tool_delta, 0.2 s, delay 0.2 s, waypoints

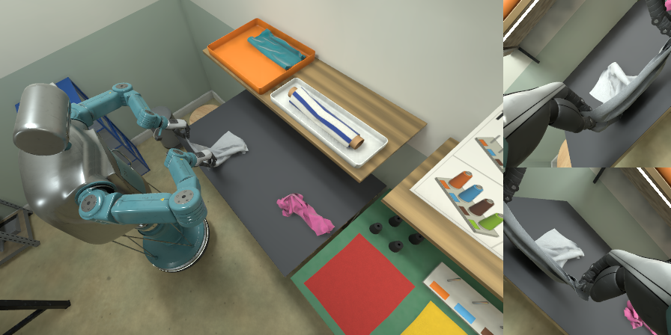R -327 924 561, 0 100 0, 75 0 67, 0, tips 13 50 120, 22 51 124, 3 54 125. L -465 924 747, 1 100 1, -85 1 -52, 0, tips 14 -43 124, 22 -54 126, 4 -48 126. Base. Camera 1073, -11 86 50, 99 13 0

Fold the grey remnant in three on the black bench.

R503468541500500500500t507523486i497482490m501489494 L502532541500500500501t506464480i497526487m501513492 B499500500
